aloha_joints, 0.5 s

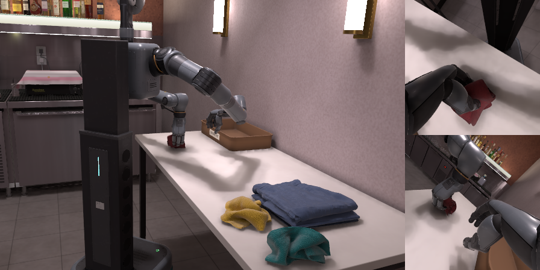R joints -56 64 17 111 -47 53 78, 299 -349 937, 16 27 -95, 50 81 31, 38, tips 17 20 124, 26 74 125, 6 74 125, -15 74 121. L joints 60 5 -92 104 57 -82 -35, 275 -146 847, 46 29 -84, 72 44 54, 23, tips 17 -27 124, 25 -66 125, 6 -66 125, -14 -60 121. Torso joints 725. Base. Camera -1388 -1015 1367, 89 38 -25, 40 -91 4
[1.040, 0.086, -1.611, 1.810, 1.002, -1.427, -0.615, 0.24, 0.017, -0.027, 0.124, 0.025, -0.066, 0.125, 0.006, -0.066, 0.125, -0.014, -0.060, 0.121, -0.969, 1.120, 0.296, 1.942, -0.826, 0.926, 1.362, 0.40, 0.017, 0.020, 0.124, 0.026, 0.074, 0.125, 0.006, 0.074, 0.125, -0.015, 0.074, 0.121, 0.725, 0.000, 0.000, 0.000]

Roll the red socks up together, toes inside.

[0.966, 0.147, -1.536, 1.805, 1.118, -1.319, -0.754, 0.08, 0.017, -0.031, 0.123, 0.025, -0.064, 0.125, 0.006, -0.065, 0.124, -0.014, -0.060, 0.121, -0.969, 1.119, 0.296, 1.942, -0.826, 0.926, 1.362, 0.40, 0.017, 0.020, 0.124, 0.026, 0.074, 0.125, 0.006, 0.074, 0.125, -0.015, 0.074, 0.121, 0.725, 0.000, 0.000, 0.000]
